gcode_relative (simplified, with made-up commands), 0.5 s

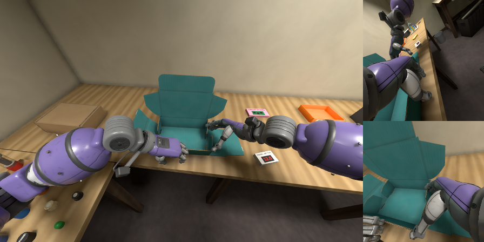R 458 -117 76, -9 72 -69, 99 -4 -16, 96, tips 15 -20 118, 23 112 120, 3 115 121, -12 115 117. L 365 32 55, 11 -6 -99, -13 99 -7, 45, tips 15 -17 125, 21 -77 125, 4 -76 125, -12 -77 122. Base. Head 0 46. Camera 163 0 474, 69 0 -72, 0 -100 0

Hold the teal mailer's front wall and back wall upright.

T1 M100 (index) -2.7 0.8 -2.4
T1 M100 (middle) 2.2 -2.2 -0.2
T2 G91 G1 X3.2 Y0.7 Z0.5
